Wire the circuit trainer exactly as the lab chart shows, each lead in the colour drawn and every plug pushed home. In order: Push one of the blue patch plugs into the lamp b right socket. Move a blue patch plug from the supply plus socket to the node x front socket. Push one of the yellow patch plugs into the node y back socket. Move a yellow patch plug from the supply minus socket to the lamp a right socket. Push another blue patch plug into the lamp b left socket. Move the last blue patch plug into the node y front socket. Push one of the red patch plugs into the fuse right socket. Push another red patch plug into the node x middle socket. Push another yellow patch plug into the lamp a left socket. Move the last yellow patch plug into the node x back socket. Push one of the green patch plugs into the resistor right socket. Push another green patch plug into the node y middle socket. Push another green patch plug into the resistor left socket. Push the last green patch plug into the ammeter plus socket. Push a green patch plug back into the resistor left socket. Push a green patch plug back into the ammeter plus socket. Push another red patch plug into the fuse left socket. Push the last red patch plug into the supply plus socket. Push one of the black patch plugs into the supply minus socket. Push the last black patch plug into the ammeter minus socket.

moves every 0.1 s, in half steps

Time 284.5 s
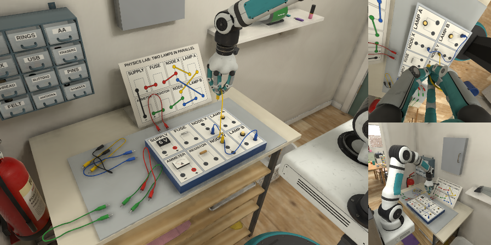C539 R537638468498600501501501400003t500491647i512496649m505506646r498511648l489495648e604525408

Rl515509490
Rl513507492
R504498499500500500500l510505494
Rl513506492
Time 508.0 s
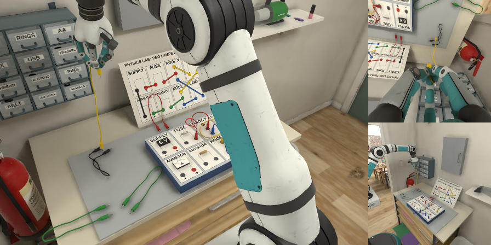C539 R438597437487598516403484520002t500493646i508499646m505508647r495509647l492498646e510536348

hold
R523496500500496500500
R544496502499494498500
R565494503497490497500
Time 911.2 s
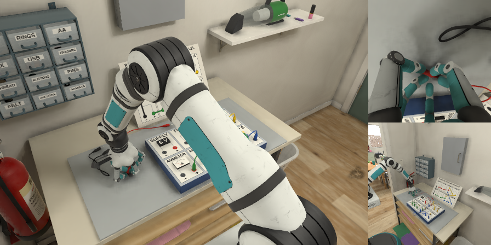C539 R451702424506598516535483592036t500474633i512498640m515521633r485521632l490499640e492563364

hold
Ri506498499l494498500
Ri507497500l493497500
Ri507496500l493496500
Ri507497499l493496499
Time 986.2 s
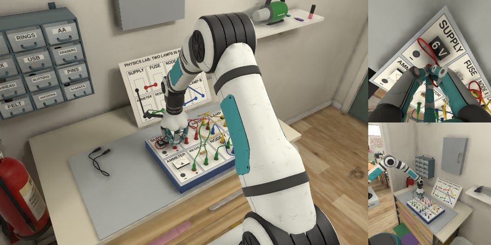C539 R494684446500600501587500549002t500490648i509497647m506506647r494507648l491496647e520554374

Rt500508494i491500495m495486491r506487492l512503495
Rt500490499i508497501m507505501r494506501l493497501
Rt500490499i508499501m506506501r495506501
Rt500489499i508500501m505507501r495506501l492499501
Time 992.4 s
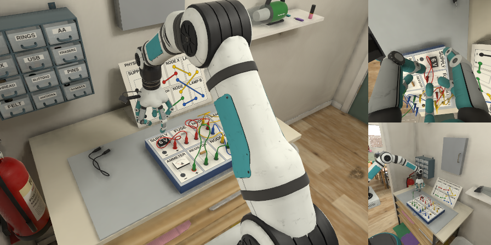C539 R475659445500600500554500584036t500474633i555482655m515521632r485521633l454485652e515547365

R448508498503448497500i494502499l510503498
R431512498505426495500i495502499l508503497
R427512499506410492500i495502499l506502497
R431510498506402490500i494502499l505502497
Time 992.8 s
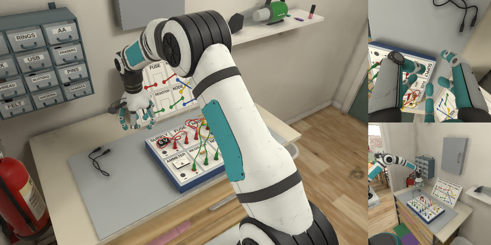C539 R460662445504600505499495600036t500474633i549484654m515521632r485521633l464488648e507552366

R437508499504402491500i494502498l504501498
R442508499503402489500i495502498
R444510499503402487500i495501498
R446512498500402485500i495502498
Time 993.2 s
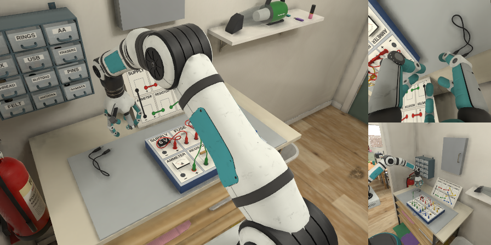C539 R447664446508599510432497574036t500474633i542486652m515521632r485521633l467489647e499557366

R448514500500402485500i494502498
R450520499500402484500i495502497
R452526499499402482500i495501497
R454532498497404480500i495501497
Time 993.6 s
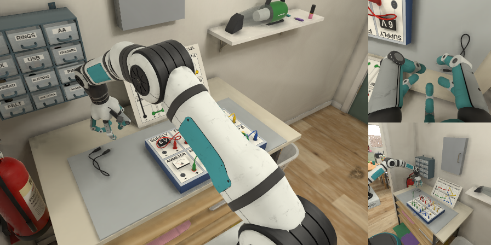C539 R436669446511598516401510510036t500474633i536488648m515521632r485521633l467489647e492565366

R456538500496404478500
R460546499496404476500
R462556498496406476500
R466566499494410477500
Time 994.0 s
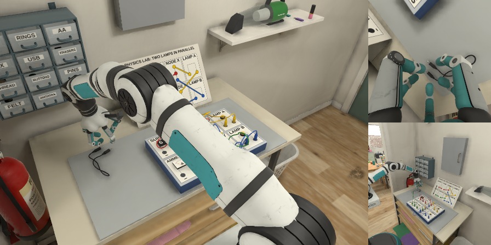C539 R427680446516596521421525444036t500474633i533489647m515521632r485521633l467489647e485577366

R471570500494422479500
R477564498496450487500
R483550498499478496500
R494528500500494500500
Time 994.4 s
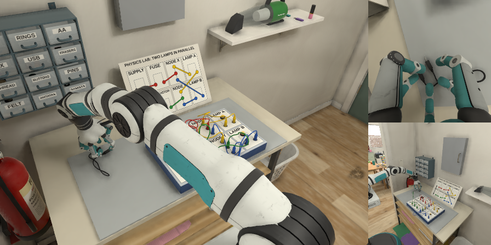C539 R422693446517596524445529422036t500474633i533489647m515521632r485521633l467489647e480591367

hold
hold
R502496499
hold
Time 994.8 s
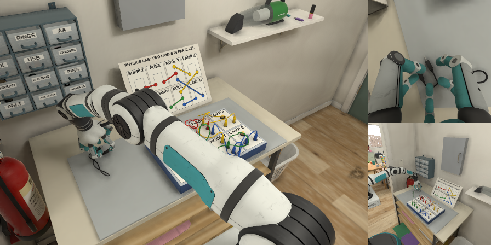C539 R422694446517596524445529422036t500474633i533489647m515521632r485521633l467489647e480592367

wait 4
R504496499
hold
hold
hold
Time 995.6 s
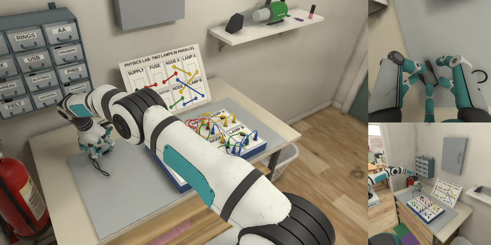C539 R422693446517596524445529422036t500474633i533489647m515521632r485521633l467489647e480592367

R505502503500514500500
R505508505500524500500
R505508503500518500500
hold
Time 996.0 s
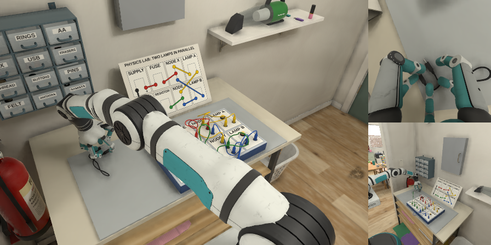C539 R422695447519596522437529428036t500474633i533489647m515521632r485521633l467489647e479598368

hold
R502500499
R500506500
hold
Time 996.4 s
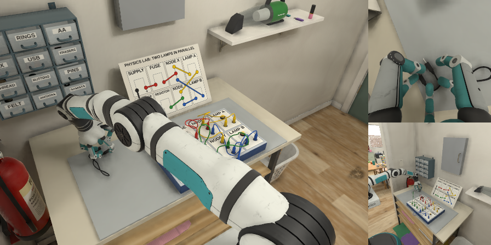C539 R422696447520596522436529429036t500474633i533489647m515521632r485521633l467489647e479599368

R501500498
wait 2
Ri498501500l502501500
hold
Ri496502499l504501499
Ri496501499l504501499
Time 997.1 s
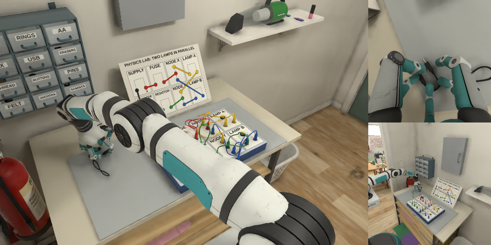C539 R422696447520596522436529429036t500474633i531490647m515521632r485521633l469490647e479599368

Ri496501499l504501499
Ri496501499l504501499
Ri496501499l504501499
Ri496501499l504502499
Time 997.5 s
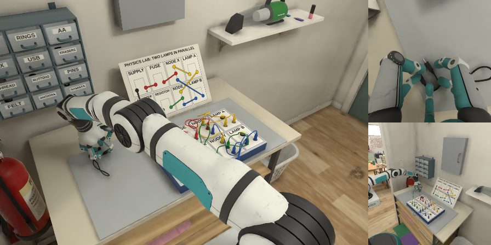C539 R422696447520596522436529429036t500474633i527491646m515521632r485521633l473491646e479599368

Ri496501499l504502498
Ri496502498l504502498
Ri496502498l504501498
Ri496502498l504501498
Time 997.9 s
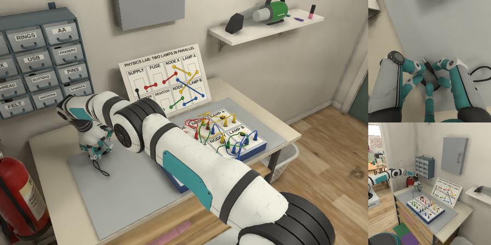C539 R422696447520596522436529429036t500474633i523493644m515521632r485521633l478493644e479599368

R504498499
R504506499i497501499l503501499
R504516499i497501499l503501499
R502520499i497501498l503501499
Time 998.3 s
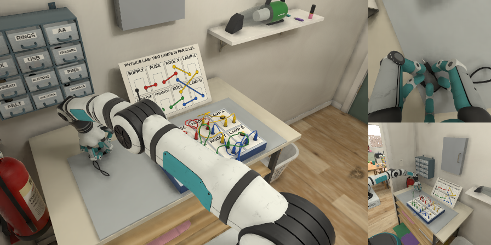C539 R422698447520596521436529429036t500474633i519494643m515521632r485521633l481494642e479601368

R502518499i497501498l503501499
R502512499i497501498l503501498
R504508499
Ri498501499l503501499
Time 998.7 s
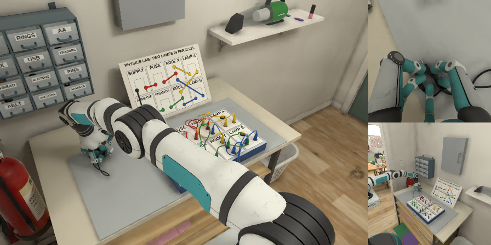C539 R422702447520596522436529429036t500474633i516495641m515521632r485521633l485495640e479604368

R504500499i498501499
hold
Ri498500499l502501499
R502500499i498500499l503501499
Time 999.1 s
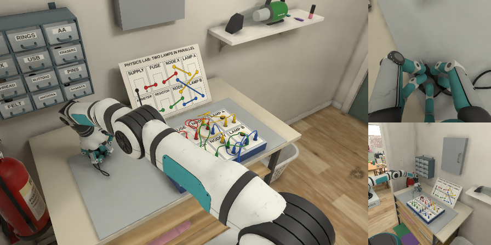C539 R422702447520596522436529429036t500474633i514496640m515521632r485521633l487496640e479604368

hold
R503500497i498501500l502501499
Rl503501498
hold
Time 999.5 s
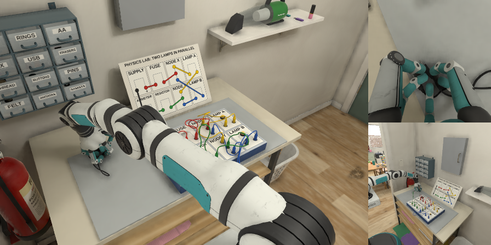C539 R422702447520596522436529429036t500474633i513496640m515521632r485521633l489497639e479605368

Ri498501499
R504500499
hold
hold
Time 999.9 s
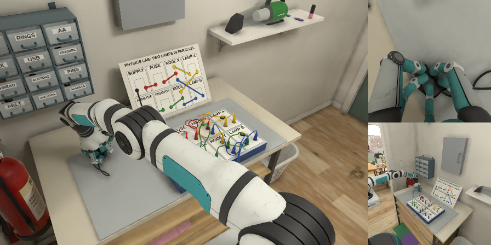C539 R422702447520596522436529429036t500474633i513496640m515521632r485521633l490497638e479605368

Rl501500499
hold
hold
R502500499
R502504499
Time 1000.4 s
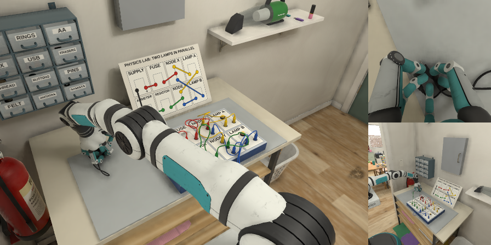C539 R422703447520596522436529429036t500474633i513496640m515521632r485521633l490497638e479605368

hold
R503504497
hold
hold
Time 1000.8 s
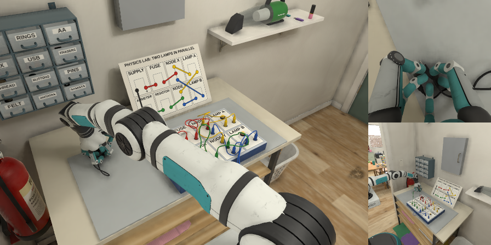C539 R422703447520596522436529429036t500474633i513496639m515521632r485521633l490496638e479606368

Ri492503500l508503500
Ri489504495l510504496
hold
Ri489503492l510503493
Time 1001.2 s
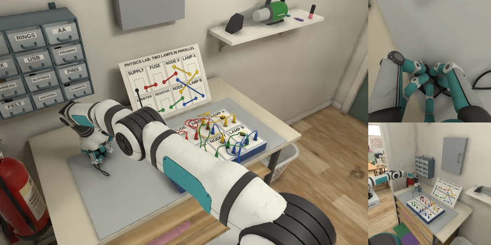C539 R422702447519596522436529429036t500474633i512497641m515521632r485521633l491498640e479605368

Ri489502493
Rl510502494
hold
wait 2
R503496497
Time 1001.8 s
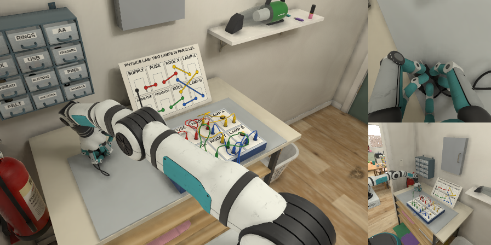C539 R422703447519596522436529429036t500474633i512497640m515521632r485521633l491498639e479606368

R503486497
R504472499
R504456499
R504448499
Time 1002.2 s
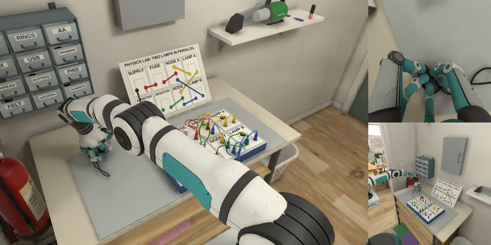C539 R422698447519596522436529429036t500474633i511498640m515521632r485521633l490499640e479600368

R504452499
R504470499500502500500l511500493
hold
hold
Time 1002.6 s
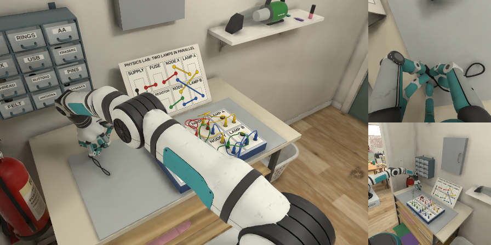C539 R422691447520596522436529429036t500474633i511498640m515521632r485521633l490499640e479596367

hold
Rm495494502r505494502
Rm500501504r499501504
Rm501502504r498502504
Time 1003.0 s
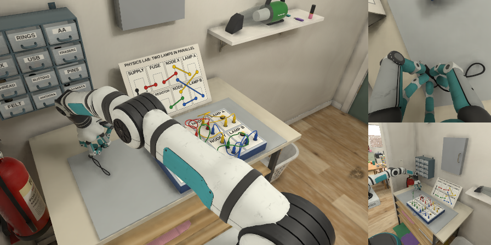C539 R422692447520596522436529429033t500474633i512498640m514519635r486519635l490499640e479596367

Rm504505505r496506505
Rm504505505r497505505
Rm503504504r497504504
Rm503504504r497504504
hold
